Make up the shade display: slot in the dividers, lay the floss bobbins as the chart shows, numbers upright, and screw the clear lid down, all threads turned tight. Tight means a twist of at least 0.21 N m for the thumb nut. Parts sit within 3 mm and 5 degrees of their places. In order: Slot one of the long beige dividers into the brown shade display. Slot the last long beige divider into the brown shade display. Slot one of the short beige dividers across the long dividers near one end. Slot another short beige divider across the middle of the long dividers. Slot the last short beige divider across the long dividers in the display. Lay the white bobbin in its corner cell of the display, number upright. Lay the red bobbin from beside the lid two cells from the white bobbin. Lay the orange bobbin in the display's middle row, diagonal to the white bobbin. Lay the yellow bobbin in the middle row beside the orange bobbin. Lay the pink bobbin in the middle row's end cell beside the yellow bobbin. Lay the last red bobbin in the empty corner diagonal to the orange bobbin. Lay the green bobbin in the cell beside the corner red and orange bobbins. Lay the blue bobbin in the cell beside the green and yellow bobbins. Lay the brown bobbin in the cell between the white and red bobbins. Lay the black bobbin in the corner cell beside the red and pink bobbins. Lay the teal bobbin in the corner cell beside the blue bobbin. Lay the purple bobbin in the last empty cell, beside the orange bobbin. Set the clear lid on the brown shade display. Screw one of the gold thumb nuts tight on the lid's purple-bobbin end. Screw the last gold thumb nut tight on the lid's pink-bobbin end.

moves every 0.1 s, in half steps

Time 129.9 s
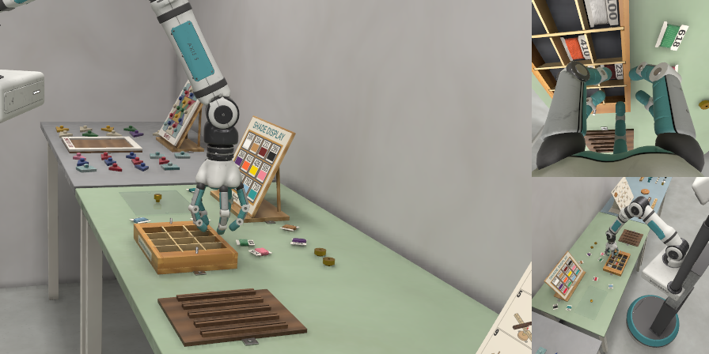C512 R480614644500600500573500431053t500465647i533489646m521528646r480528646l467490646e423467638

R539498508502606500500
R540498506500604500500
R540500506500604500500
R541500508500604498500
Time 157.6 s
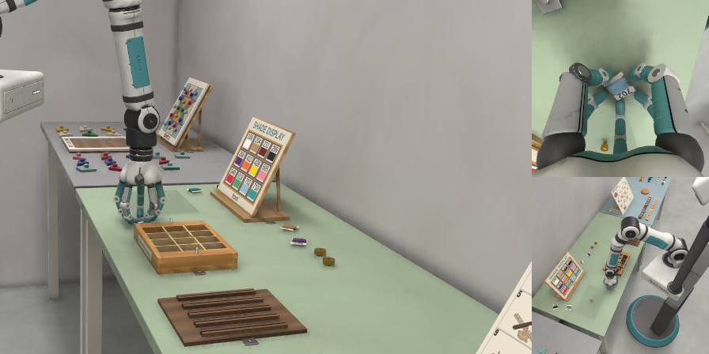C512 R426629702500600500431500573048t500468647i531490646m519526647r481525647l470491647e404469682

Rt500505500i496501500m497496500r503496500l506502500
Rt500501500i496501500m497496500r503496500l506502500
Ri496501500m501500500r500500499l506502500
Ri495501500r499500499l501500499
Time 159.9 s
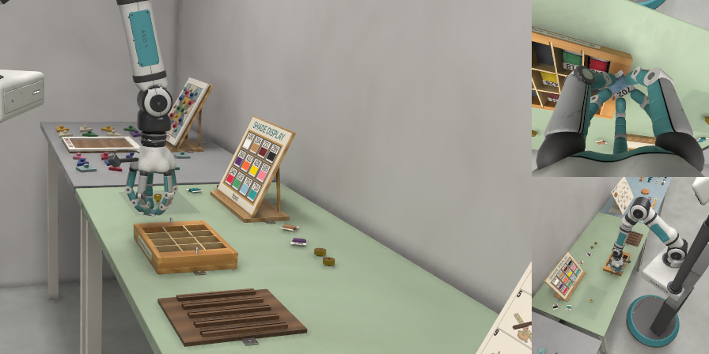C512 R439613666500600500541500591034t500476645i524492646m515520646r486520646l478493647e408454656

R540498382498606500500m496495498
R544500377500600500500
R543504379500588500500
R532516407498560500500t500502499m496496497
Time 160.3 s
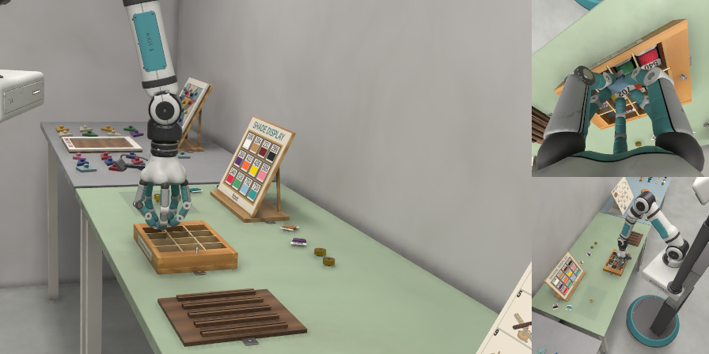C512 R449614641500600501590500544033t500475645i524492646m515520646r486520646l479492647e414455638

R517526442498532500500
R506520477498512500500
R500506494t500499500i495501498m499498499r501498499l506503497
hold
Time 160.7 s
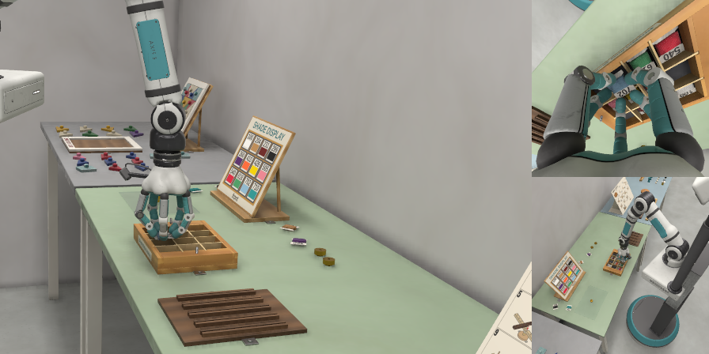C512 R450618636500600500594500535033t500475645i524492646m514520645r486520646l478493647e417459634

hold
R502506499t500501500i496502498
R505514497
R502514499500502500500
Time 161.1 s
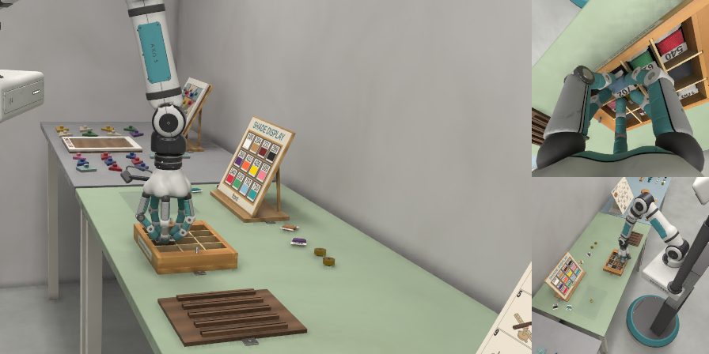C512 R451620636500600500593500535033t500475645i524492646m514520646r486520646l478493647e418460634

R499508498m499497499
hold
R497500497
hold
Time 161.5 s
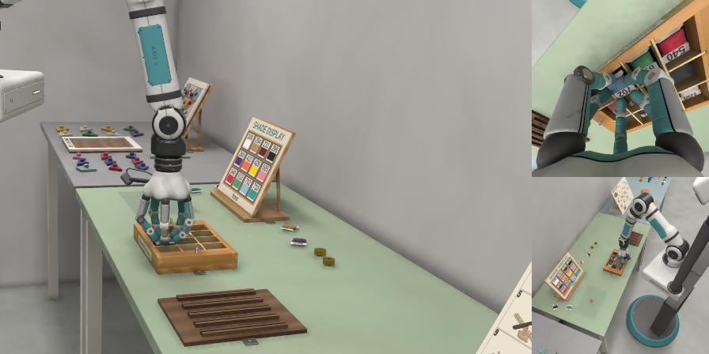C512 R451621636500600500594500535033t500475645i524492646m514520646r486520646l479493647e419461634

Rl506502497
Ri497501499m499498499l505501498
Ri499500500m500499500r500499500l502500500
Rt500499500i501500500m500501500r500501500l499500500
Rm501501500r499501500
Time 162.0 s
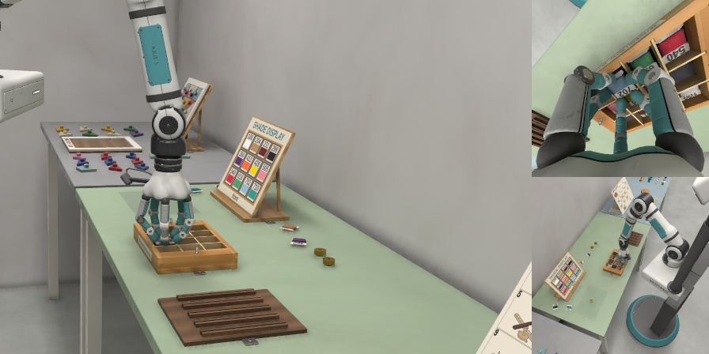C512 R451621636500600500594500535034t500475645i525492646m514521646r487521646l479493647e419461634

R498500500t500498500r499501500l499500500
Ri501500500m501501500r499501500l498499500
Rt500497500i503499500m502503500r498503500l496498500
Rt500495500i505498500m503504500r496504500l492497500
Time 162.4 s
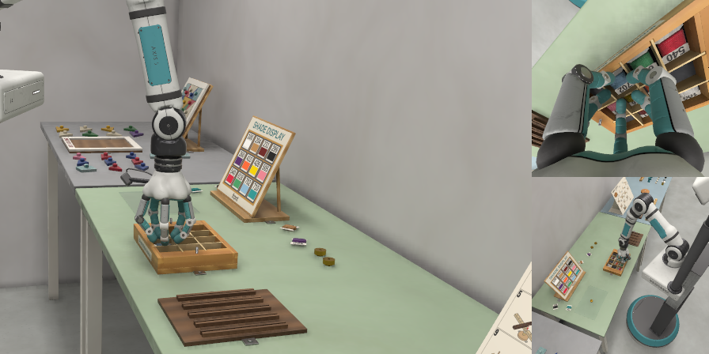C512 R451621636500600500594500535039t500472645i527492646m516523646r485523646l476492646e419461634

Rt500496501l489496500
R499498498t500497501m502503501r497503501l489496500
Rt500498501l493498500
Rm501501501l499500500
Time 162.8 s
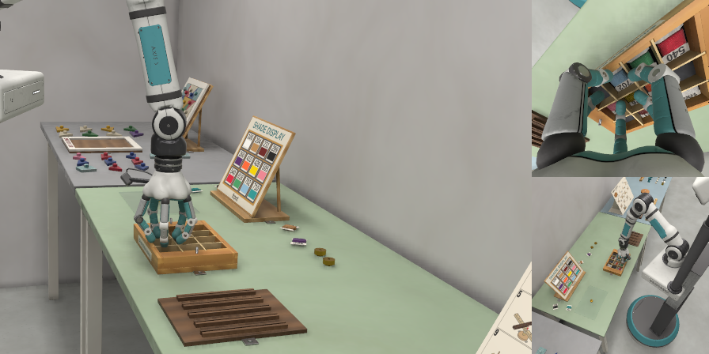C512 R451621636500600500594501535047t500469646i531490646m518526647r482526646l466489646e419461634

Rr499500500l503501500
Rt500498500
hold
R499496498t500498501
R499478498t500500501
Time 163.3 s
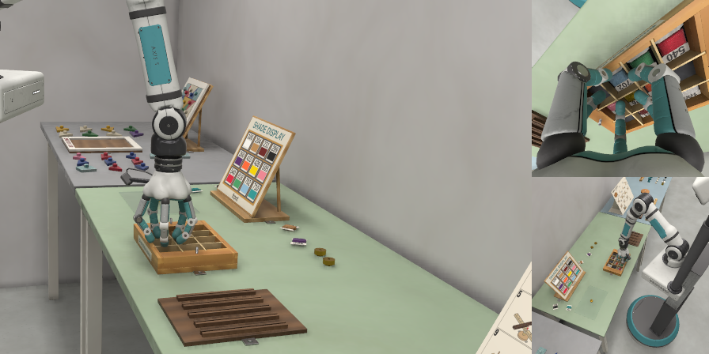C512 R451620636500600500594501535049t500467646i531490646m519526647r481526646l469490646e419461634

R498458500t500501500
R496448499
R496450499
R499468498
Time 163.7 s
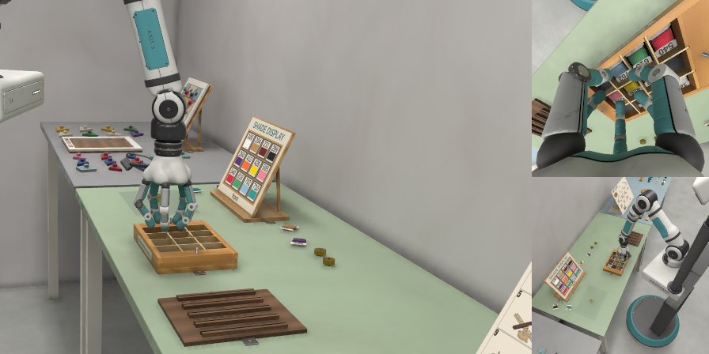C512 R451611636500600500594500535048t500468647i531490646m519526647r481526646l469490646e413454634

hold
hold
hold
hold
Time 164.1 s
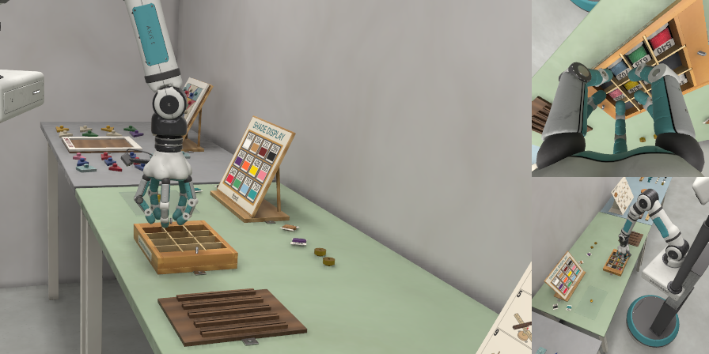C512 R451610636500600500594501535048t500468647i531490646m519526647r481526646l469490646e412453633

B503507500
B508520500
B514534500
B519544500
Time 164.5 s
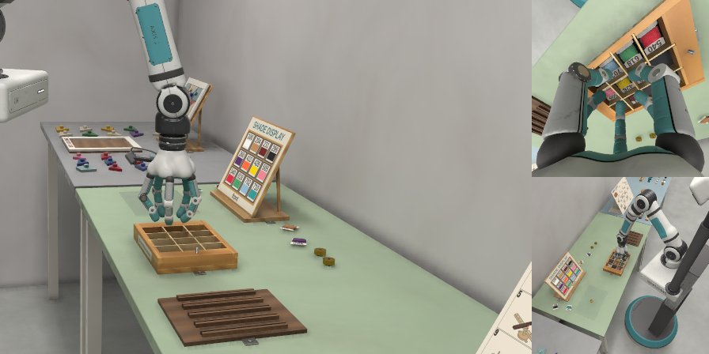C512 R454610642500600500594500535048t500468647i531490646m519526647r481526646l469490646e415453641

B522552500
B523555499
B522554499
B520549500
